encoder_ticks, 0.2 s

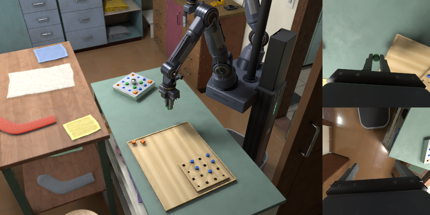R joints -33 32 5 75 -19 86 41, 446 -1 309, 0 0 -100, 0 100 0, 110. L joints 30 8 -48 112 2 44 6, 148 548 109, 0 0 -100, -99 10 0, 20. Torso joints 562. Base. Camera -691 1522 1157, 52 -57 -64, -74 -67 -1
1672,2414,2108,2902,1837,3026,2518,110,2387,2139,1501,3318,2072,2545,2119,20,562,0,0,2048

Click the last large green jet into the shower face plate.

1672,2414,2108,2902,1837,3026,2518,110,2299,2160,1523,3309,2037,2549,2281,0,562,0,0,2048
